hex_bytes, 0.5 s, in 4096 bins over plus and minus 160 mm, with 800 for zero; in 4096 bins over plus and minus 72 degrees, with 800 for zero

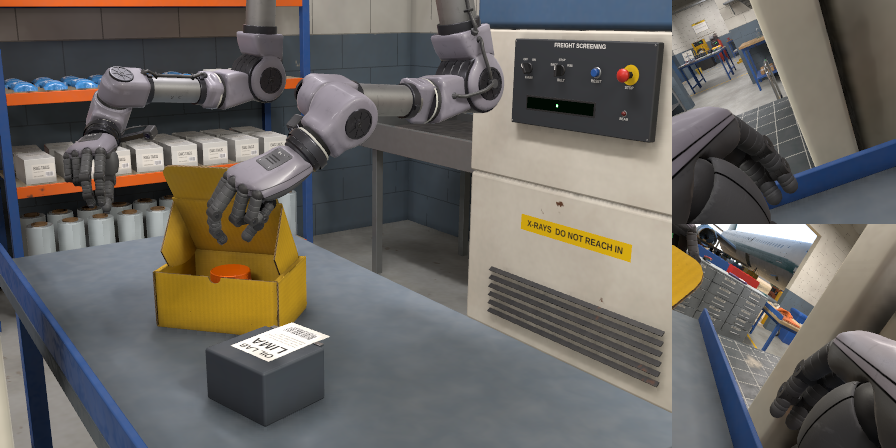R -399 301 1297, 9 89 -45, -5 -45 -89, 30, tips 15 24 124, 22 69 125, 5 69 126, -11 40 66, -27 38 59. L -143 288 1050, -34 94 9, 75 22 62, 31, tips 15 -24 124, 22 -70 125, 5 -70 126, -11 -40 66, -27 -38 59. Base. Camera 505, 0 26 97, 100 1 0

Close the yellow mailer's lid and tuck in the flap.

800800800800800800AFD800800800800800800800800800800800800800800800800800800800800800AE8800800800800800800800800800800800800800800800809B1B683
